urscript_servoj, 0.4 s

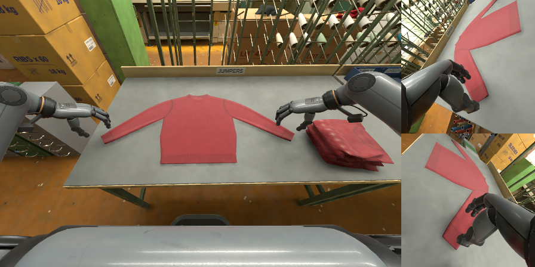R joints 1 84 3 112 112 -68 -45, 485 -364 64, 0 0 -100, 46 89 0, 61, tips 17 8 124, 27 85 125, 6 85 125, -16 85 121. L joints -8 63 24 117 92 -84 -33, 455 409 71, 0 0 -100, -65 76 0, 61, tips 17 -8 124, 27 -85 125, 6 -84 124, -16 -85 121. Torso joints 535. Base. Head 0 53. Camera 124 0 481, 60 0 -80, 0 -100 0
servoj([0.0127, 1.4740, 0.0576, 1.9474, 1.9484, -1.1871, -0.7839]) # right
rq_move(93) # right
set_thumb([0.017, 0.008, 0.124]) # right
set_index([0.027, 0.085, 0.125]) # right
set_middle([0.006, 0.085, 0.125]) # right
set_ring([-0.016, 0.085, 0.121]) # right
servoj([-0.1449, 1.0931, 0.4206, 2.0382, 1.6119, -1.4633, -0.5834]) # left
rq_move(94) # left
set_thumb([0.017, -0.008, 0.124]) # left
set_index([0.027, -0.085, 0.125]) # left
set_middle([0.006, -0.084, 0.124]) # left
set_ring([-0.016, -0.085, 0.121]) # left
set_torso([0.535])
set_base([0.000, 0.000, 0.0000])
set_head([-0.0005, 0.9252])

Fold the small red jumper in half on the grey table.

servoj([-0.0096, 1.4618, 0.0364, 1.9532, 1.9100, -1.1503, -0.7756]) # right
rq_move(127) # right
set_thumb([0.017, 0.014, 0.124]) # right
set_index([0.027, 0.077, 0.125]) # right
set_middle([0.006, 0.078, 0.125]) # right
set_ring([-0.016, 0.077, 0.121]) # right
servoj([-0.0783, 1.0840, 0.3104, 1.9620, 1.6345, -1.4718, -0.7414]) # left
rq_move(128) # left
set_thumb([0.017, -0.014, 0.124]) # left
set_index([0.027, -0.077, 0.125]) # left
set_middle([0.006, -0.077, 0.125]) # left
set_ring([-0.016, -0.078, 0.121]) # left
set_base([0.000, 0.000, 0.0003])
